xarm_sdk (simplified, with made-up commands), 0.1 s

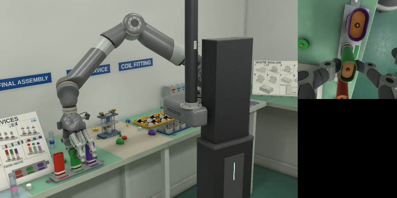R 171 601 889, -4 0 -100, -93 -37 4, 19, tips 0 -22 174, 30 95 176, 0 20 176, -30 95 176. Base. Camera -1099 910 1434, 86 -46 -24, -48 -88 -3
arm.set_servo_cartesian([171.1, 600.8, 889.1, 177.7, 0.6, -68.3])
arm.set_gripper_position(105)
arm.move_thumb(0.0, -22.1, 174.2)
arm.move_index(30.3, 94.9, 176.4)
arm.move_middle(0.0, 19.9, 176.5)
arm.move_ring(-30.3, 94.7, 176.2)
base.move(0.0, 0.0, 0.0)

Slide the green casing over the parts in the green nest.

arm.set_servo_cartesian([171.0, 600.1, 885.7, 177.6, 0.4, -68.3])
arm.set_gripper_position(24)
arm.move_thumb(0.0, 12.0, 157.0)
arm.move_index(30.3, 95.3, 175.9)
arm.move_middle(0.0, -31.2, 143.4)
arm.move_ring(-30.3, 94.4, 176.4)
